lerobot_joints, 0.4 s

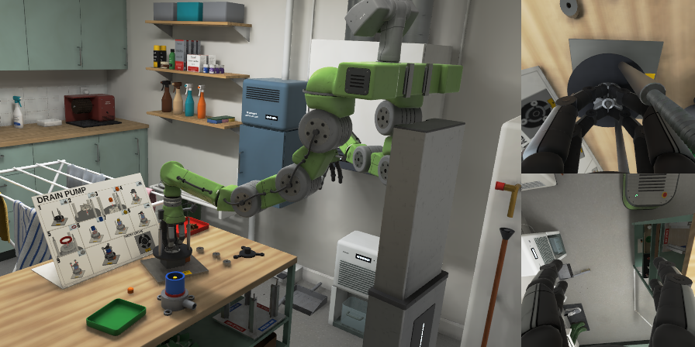R joints 27 -14 90 35 122 145 5, 465 -394 210, 0 0 -100, 0 100 0, 126, tips 18 -74 147, 18 74 147, -18 74 147, -18 -74 147. L joints 12 24 25 51 137 124 110, 596 307 80, 0 0 -100, -97 25 0, 0, tips 19 6 146, 18 -7 145, -18 -6 146, -18 7 146. Torso joints 847. Base. Camera -624 1213 759, 65 -71 -26, -73 -68 5
{"right_j1.pos": 27.2, "right_j2.pos": -13.6, "right_j3.pos": 89.8, "right_j4.pos": 35.1, "right_j5.pos": 122.4, "right_j6.pos": 144.9, "right_j7.pos": 5.2, "right_grip.pos": 100, "right_thumb_x.pos": 18.4, "right_thumb_y.pos": -73.8, "right_thumb_z.pos": 146.7, "right_index_x.pos": 18.4, "right_index_y.pos": 73.6, "right_index_z.pos": 146.7, "right_middle_x.pos": -18.4, "right_middle_y.pos": 73.6, "right_middle_z.pos": 146.7, "right_ring_x.pos": -18.4, "right_ring_y.pos": -73.6, "right_ring_z.pos": 146.7, "left_j1.pos": 12.1, "left_j2.pos": 23.6, "left_j3.pos": 25.2, "left_j4.pos": 51.1, "left_j5.pos": 136.9, "left_j6.pos": 123.9, "left_j7.pos": 110.4, "left_grip.pos": 0, "left_thumb_x.pos": 18.8, "left_thumb_y.pos": 6.0, "left_thumb_z.pos": 145.7, "left_index_x.pos": 18.4, "left_index_y.pos": -6.9, "left_index_z.pos": 145.5, "left_middle_x.pos": -18.4, "left_middle_y.pos": -5.9, "left_middle_z.pos": 145.8, "left_ring_x.pos": -18.4, "left_ring_y.pos": 6.9, "left_ring_z.pos": 146.0, "t1.pos": 847.5, "forward.pos": 0.0, "left.pos": 0.0, "turn_left.pos": 0.0}

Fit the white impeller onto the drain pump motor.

{"right_j1.pos": 27.2, "right_j2.pos": -13.6, "right_j3.pos": 89.8, "right_j4.pos": 35.1, "right_j5.pos": 122.4, "right_j6.pos": 144.9, "right_j7.pos": 5.2, "right_grip.pos": 100, "right_thumb_x.pos": 18.4, "right_thumb_y.pos": -73.8, "right_thumb_z.pos": 146.7, "right_index_x.pos": 18.4, "right_index_y.pos": 73.6, "right_index_z.pos": 146.7, "right_middle_x.pos": -18.4, "right_middle_y.pos": 73.6, "right_middle_z.pos": 146.7, "right_ring_x.pos": -18.4, "right_ring_y.pos": -73.6, "right_ring_z.pos": 146.7, "left_j1.pos": 12.1, "left_j2.pos": 23.6, "left_j3.pos": 25.2, "left_j4.pos": 51.0, "left_j5.pos": 136.9, "left_j6.pos": 123.9, "left_j7.pos": 110.4, "left_grip.pos": 2, "left_thumb_x.pos": 18.8, "left_thumb_y.pos": 8.9, "left_thumb_z.pos": 145.3, "left_index_x.pos": 18.4, "left_index_y.pos": -9.3, "left_index_z.pos": 145.9, "left_middle_x.pos": -18.4, "left_middle_y.pos": -9.2, "left_middle_z.pos": 145.5, "left_ring_x.pos": -18.4, "left_ring_y.pos": 9.5, "left_ring_z.pos": 145.7, "t1.pos": 847.5, "forward.pos": 0.0, "left.pos": -0.2, "turn_left.pos": 0.0}
